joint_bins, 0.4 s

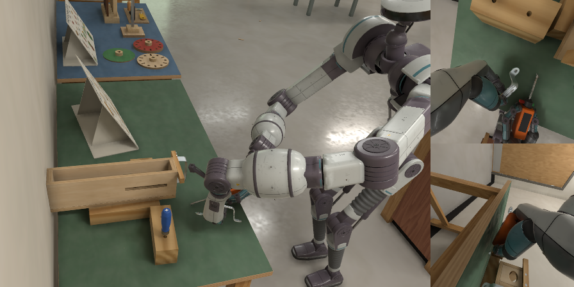R joints 53 20 -60 99 7 -28 -44, 731 169 838, 92 11 -38, -11 99 2, 36, tips 27 30 154, 30 87 155, 5 85 154. L joints 106 41 -105 66 109 -79 78, 775 269 879, -49 -63 -61, -27 -55 79, 2, tips 22 -47 153, 29 -69 155, 6 -69 154. Torso joints 490. Base. Camera 1146 1197 1888, -26 -76 -60, -97 23 13

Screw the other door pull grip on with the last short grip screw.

128 135 127 132 131 129 128 44 128 128 128 128 128 128 128 128 128 128 128 128 128 128 128 128 0 128 128 128 128 128 128 128 128 128 128 128 128 128
